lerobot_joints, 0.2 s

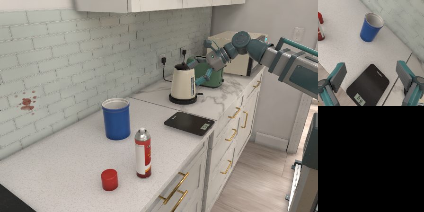R joints 104 106 26 26 36 -64 109, 12 -642 300, 36 -73 -59, -68 -64 37, 96. Torso joints 715. Base. Camera 877 -253 595, -76 -49 -42, -54 84 0
{"j1.pos": 104.1, "j2.pos": 105.7, "j3.pos": 25.6, "j4.pos": 25.7, "j5.pos": 35.9, "j6.pos": -64.3, "j7.pos": 108.6, "grip.pos": 100, "t1.pos": 715.0, "forward.pos": 0.0, "left.pos": 0.0, "turn_left.pos": 0.0}

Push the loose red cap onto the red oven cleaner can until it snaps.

{"j1.pos": 104.1, "j2.pos": 105.7, "j3.pos": 25.8, "j4.pos": 25.8, "j5.pos": 35.8, "j6.pos": -64.2, "j7.pos": 108.6, "grip.pos": 100, "t1.pos": 715.0, "forward.pos": 64.3, "left.pos": 0.1, "turn_left.pos": 0.1}
